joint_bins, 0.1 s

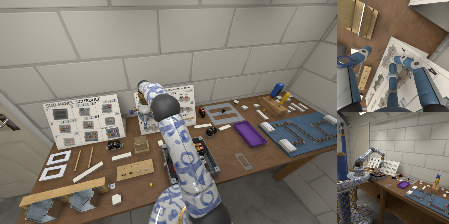R joints -14 48 -7 65 12 66 10, 639 130 1007, 1 10 -100, 100 -9 0, 40, tips 0 -60 147, 11 6 146, -10 6 146. Torso joints 593. Base. Camera 21 132 1624, 72 -18 -67, -25 -97 0

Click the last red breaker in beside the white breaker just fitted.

128 127 128 129 128 128 128 72 128 128 128 128 128 128 128 128 128 128 126 109 128
